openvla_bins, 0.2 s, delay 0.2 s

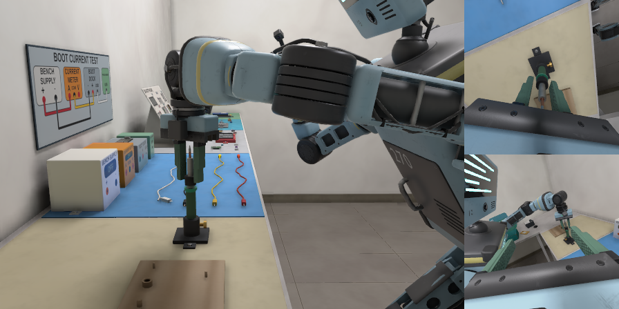R 137 -251 1089, -26 28 -93, -96 6 28, 110. L -84 41 790, 0 98 20, 84 11 -54, 32. Camera 336, 0 -98 -21

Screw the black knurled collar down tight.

128 128 128 128 128 128 255 128 128 128 130 44 111 75
